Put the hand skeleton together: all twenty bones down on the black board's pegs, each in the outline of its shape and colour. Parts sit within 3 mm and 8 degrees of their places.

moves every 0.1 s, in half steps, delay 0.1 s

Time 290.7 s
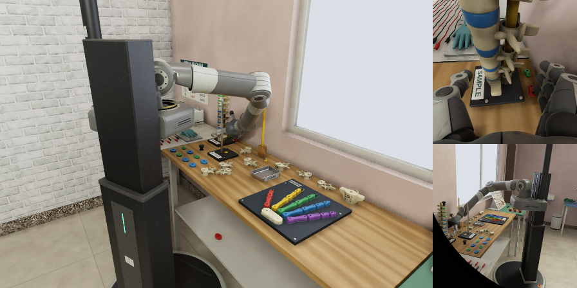C522 R513642659462550578590500543139t500418676i530580678m500580678r470581678e538548527

R497500503
hold
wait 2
R499504501
R496508501
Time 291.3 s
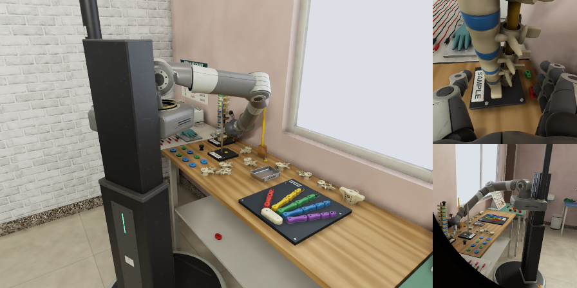C522 R513643660462550578590500543140t500417676i530581678m500580678r470581678e537549527

R494512503
R496514504
R497512503
R499508501
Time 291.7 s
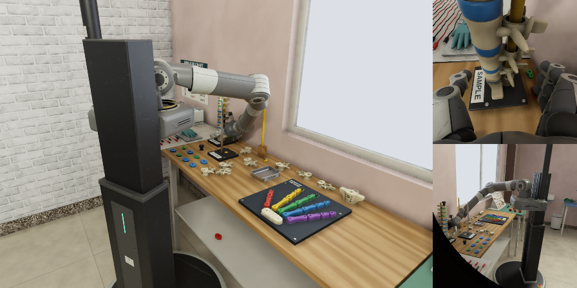C522 R512645660462550578590500543140t500417676i530581678m500580678r470581678e537551528

R500506500
hold
R500504500
Rr500499500
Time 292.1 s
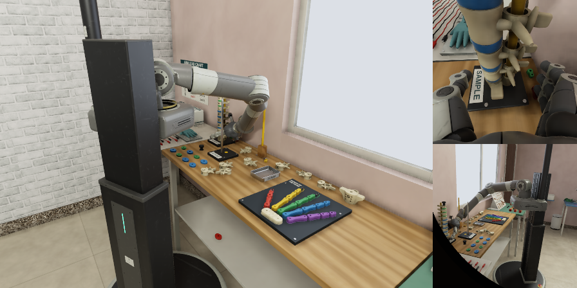C522 R512646660462550578590500543140t500417676i530581678m500580678r470581678e537552528

hold
hold
R501502496
R504500493
R507500487
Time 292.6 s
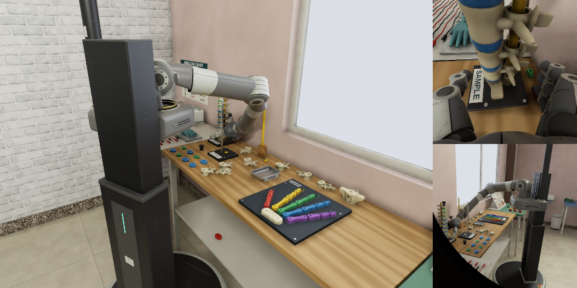C522 R512646660463550578590499543140t500417676i530581678m500580678r470581678e537552528

R508502483
R511502480
R513500479
R513500479
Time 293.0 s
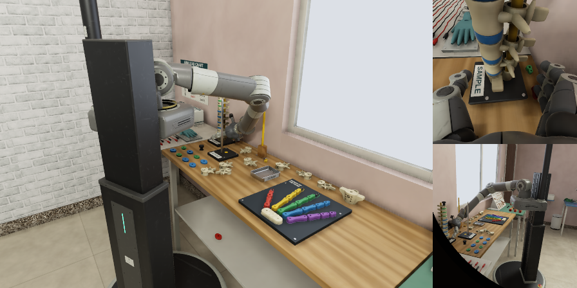C522 R514646656463550578590499543140t500417676i530581678m500580678r470581678e538551524

R511502480
R507502487
R506502492
hold
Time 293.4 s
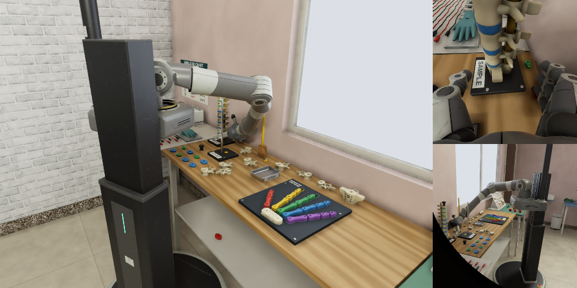C522 R516646653463550578590500543140t500417676i530581678m500580678r470581678e539551521

hold
hold
hold
R501500499499500501500t500501500
R503500494497502500500t500503500i500499500m500499500r500498500
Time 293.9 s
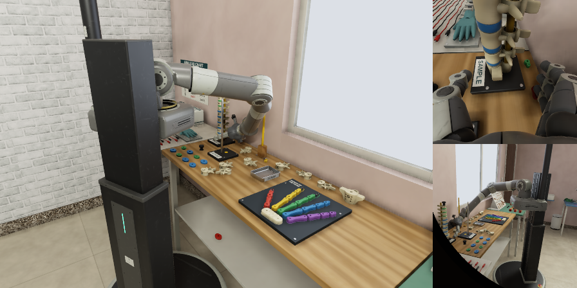C522 R517646652463550578590500543140t500417676i530581678m500580678r470581678e539550521

R500500492496504501500
R499500490i500498500
R500500494m500499500
Rt500499500
